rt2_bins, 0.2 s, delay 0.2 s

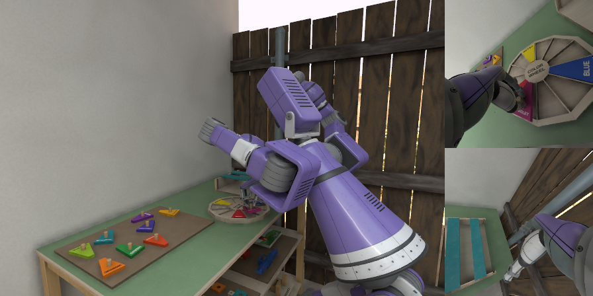R 474 -409 436, 0 0 -100, 87 -50 0, 96, tips 15 -12 123, 21 106 124, 4 106 125, -13 107 122. L 356 11 64, -10 7 -99, -88 -47 5, 7, tips 16 -34 125, 24 -56 125, 7 -57 126, -10 -40 63. Base. Camera -342 800 469, 74 -66 -14, -67 -74 -2

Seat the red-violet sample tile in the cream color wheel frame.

0 128 128 128 128 128 128 0 128 128 128 128 128 128 128 128 128 128 128 128 129 128 123 128 128 128 255 128 128 128 128 128 128 128 128 128 128 128 128 128 128 128
